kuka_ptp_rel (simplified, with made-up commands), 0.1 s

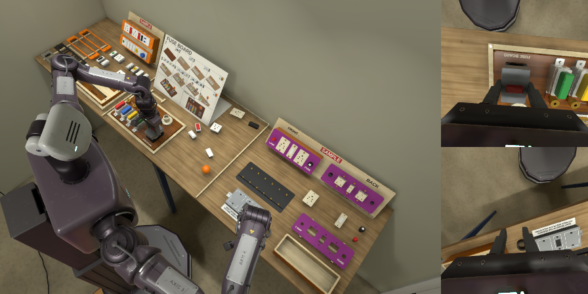R joints 101 71 -112 111 -78 -1 -51, 416 -341 131, 0 0 -100, 0 100 0, 32. L joints 90 78 -111 114 -70 -8 139, 373 361 69, 0 0 -100, -26 97 0, 51. Torso joints 808. Base. Camera 167 -528 1270, 30 44 -85, 84 -55 0

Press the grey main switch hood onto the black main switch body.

R: PTP_REL {A1 0.01, A2 0.06, A3 0.00, A4 0.05, A5 0.00, A6 -0.02, A7 -0.01}
L: PTP_REL {A1 -0.05, A2 0.07, A3 -0.04, A4 0.09, A5 0.08, A6 -0.08, A7 0.00}
L: GRIP(41.3)
